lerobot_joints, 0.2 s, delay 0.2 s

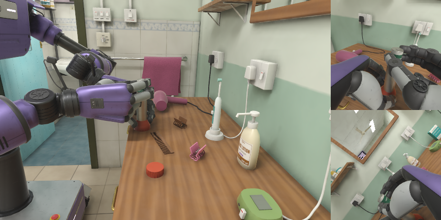R joints 12 47 -35 130 149 33 -20, 720 -190 186, 54 84 1, 84 -54 1, 27, tips 26 56 217, 41 109 219, 10 109 219, -18 75 98, -39 73 89. L joints 63 7 -85 106 6 -94 138, 720 -175 32, 39 -55 -74, -82 -57 -1, 49, tips 32 -45 217, 42 -115 219, 11 -125 218, -18 -75 98, -39 -73 89. Torso joints 407. Camera 745 -990 364, 9 94 -33, 100 -8 3
{"right_j1.pos": 12.0, "right_j2.pos": 46.5, "right_j3.pos": -35.1, "right_j4.pos": 129.9, "right_j5.pos": 148.8, "right_j6.pos": 33.1, "right_j7.pos": -19.8, "right_grip.pos": 16, "right_thumb_x.pos": 26.0, "right_thumb_y.pos": 55.7, "right_thumb_z.pos": 217.3, "right_index_x.pos": 40.6, "right_index_y.pos": 108.6, "right_index_z.pos": 218.8, "right_middle_x.pos": 10.4, "right_middle_y.pos": 108.5, "right_middle_z.pos": 218.6, "right_ring_x.pos": -17.9, "right_ring_y.pos": 75.0, "right_ring_z.pos": 98.0, "right_little_x.pos": -39.0, "right_little_y.pos": 73.5, "right_little_z.pos": 88.8, "left_j1.pos": 63.2, "left_j2.pos": 6.8, "left_j3.pos": -85.1, "left_j4.pos": 106.0, "left_j5.pos": 5.7, "left_j6.pos": -94.3, "left_j7.pos": 137.9, "left_grip.pos": 29, "left_thumb_x.pos": 31.6, "left_thumb_y.pos": -45.1, "left_thumb_z.pos": 217.4, "left_index_x.pos": 41.9, "left_index_y.pos": -115.2, "left_index_z.pos": 219.2, "left_middle_x.pos": 11.4, "left_middle_y.pos": -124.6, "left_middle_z.pos": 218.0, "left_ring_x.pos": -17.8, "left_ring_y.pos": -74.8, "left_ring_z.pos": 98.3, "left_little_x.pos": -38.7, "left_little_y.pos": -72.9, "left_little_z.pos": 89.3, "t1.pos": 406.6}

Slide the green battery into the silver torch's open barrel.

{"right_j1.pos": 12.2, "right_j2.pos": 47.3, "right_j3.pos": -35.1, "right_j4.pos": 129.6, "right_j5.pos": 149.4, "right_j6.pos": 31.7, "right_j7.pos": -19.4, "right_grip.pos": 16, "right_thumb_x.pos": 25.9, "right_thumb_y.pos": 54.5, "right_thumb_z.pos": 217.3, "right_index_x.pos": 40.6, "right_index_y.pos": 109.7, "right_index_z.pos": 218.8, "right_middle_x.pos": 10.4, "right_middle_y.pos": 109.7, "right_middle_z.pos": 218.8, "right_ring_x.pos": -18.2, "right_ring_y.pos": 75.4, "right_ring_z.pos": 97.5, "right_little_x.pos": -37.9, "right_little_y.pos": 72.7, "right_little_z.pos": 88.9, "left_j1.pos": 63.1, "left_j2.pos": 6.7, "left_j3.pos": -84.8, "left_j4.pos": 105.9, "left_j5.pos": 6.2, "left_j6.pos": -94.6, "left_j7.pos": 137.6, "left_grip.pos": 30, "left_thumb_x.pos": 31.6, "left_thumb_y.pos": -44.1, "left_thumb_z.pos": 217.4, "left_index_x.pos": 42.0, "left_index_y.pos": -116.5, "left_index_z.pos": 219.4, "left_middle_x.pos": 11.5, "left_middle_y.pos": -125.7, "left_middle_z.pos": 218.2, "left_ring_x.pos": -18.2, "left_ring_y.pos": -75.4, "left_ring_z.pos": 97.9, "left_little_x.pos": -38.7, "left_little_y.pos": -72.9, "left_little_z.pos": 90.3, "t1.pos": 406.3}
